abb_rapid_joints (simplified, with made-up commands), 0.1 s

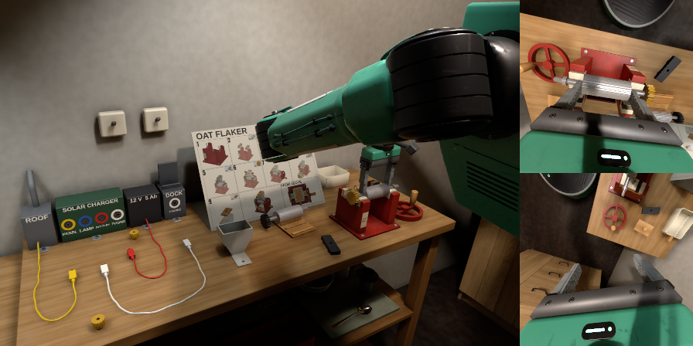R joints 98 55 -96 104 -85 90 -81, 579 -305 1193, 0 0 -100, 77 64 0, 100. L joints 64 10 -82 89 64 -91 87, 537 -57 990, 0 0 -100, -18 98 0, 89. Torso joints 811. Base. Camera -281 598 1447, 86 -31 -40, -32 -95 3
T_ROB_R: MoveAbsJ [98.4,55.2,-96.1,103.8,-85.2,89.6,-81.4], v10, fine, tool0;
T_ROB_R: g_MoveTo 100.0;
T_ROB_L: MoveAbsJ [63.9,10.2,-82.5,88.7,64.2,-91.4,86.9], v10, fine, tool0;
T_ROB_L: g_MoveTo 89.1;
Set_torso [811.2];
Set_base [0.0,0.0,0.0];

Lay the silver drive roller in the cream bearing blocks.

T_ROB_L: MoveAbsJ [63.4,10.2,-82.8,88.4,63.6,-90.9,86.8], v50, fine, tool0;
T_ROB_L: g_MoveTo 78.8;
